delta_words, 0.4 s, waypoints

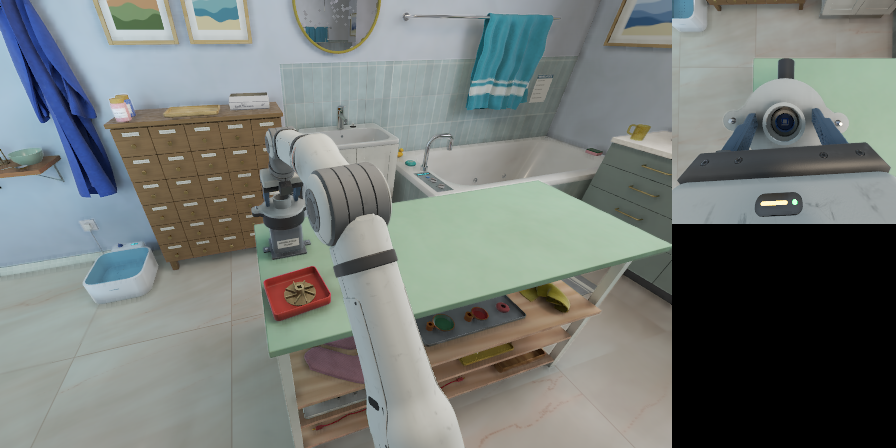R -163 419 764, -17 90 40, 92 0 38, 76. Camera 1419, 0 55 83, 100 0 0

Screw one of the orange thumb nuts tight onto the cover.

R right 10 up 33 near 14 tipnear 1 ccw 5 tipright 2 close 29
